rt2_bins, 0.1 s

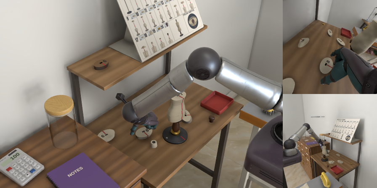R 606 144 59, 30 -4 -95, -12 -99 0, 62, tips 15 -5 124, 15 99 126, 6 44 74, -10 40 66, -22 39 59. Base. Camera -146 976 1070, 54 -59 -60, -74 -67 0

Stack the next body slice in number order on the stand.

0 128 128 128 128 128 128 91 128 128 128 128 128 128 128 128 128 128 128 128 128 128 128 128 128 128
